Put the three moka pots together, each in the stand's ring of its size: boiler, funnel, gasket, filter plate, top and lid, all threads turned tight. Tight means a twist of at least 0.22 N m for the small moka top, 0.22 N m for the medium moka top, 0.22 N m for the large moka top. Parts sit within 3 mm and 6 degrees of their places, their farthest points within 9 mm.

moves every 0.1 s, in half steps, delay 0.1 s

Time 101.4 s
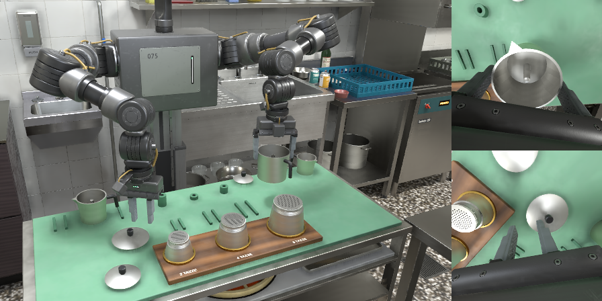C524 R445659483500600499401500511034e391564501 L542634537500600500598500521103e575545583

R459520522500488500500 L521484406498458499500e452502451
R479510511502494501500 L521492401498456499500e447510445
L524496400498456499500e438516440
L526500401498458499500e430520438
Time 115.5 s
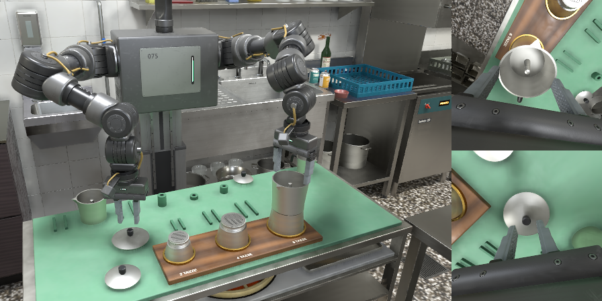C524 R438663487500600500400500503034e386565501 L550633503500600500417500556091e553551563

L499520502
L499528502500494500500
L500528500500506500500
L501530498500542500500
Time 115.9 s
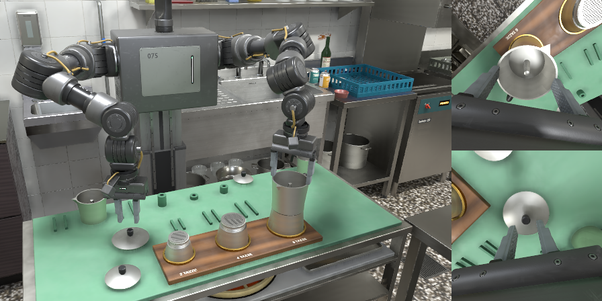C524 R438662488500600500400500503034e386565501 L550634503500600500410500544091e553552563

L503530499502584501500
L503530499503610499500
L500530500503614499500
L500530500502616501500e498502499
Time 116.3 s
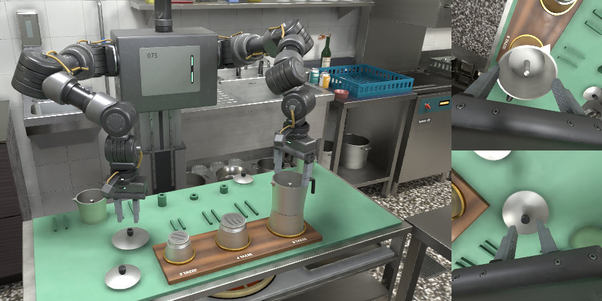C524 R438663488500600500400500503034e386565501 L550634503500600500452500588091e552549563

L500530500502614501500e500502500
L502530501502602501500
L502530501500584500500
L502530501502564501500
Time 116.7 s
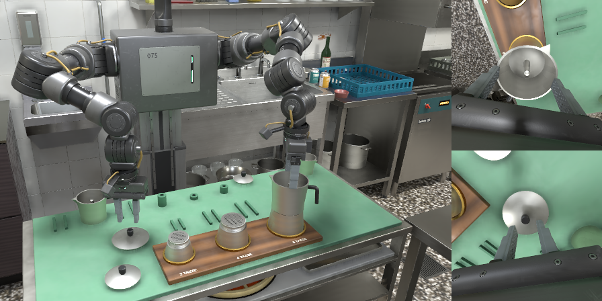C524 R438663488500600500400500503034e386565501 L550634503500600500514500599091e550546564

L502530501502550501500
L502530501502534501500
L503530502502522501500
L503530499502514501500
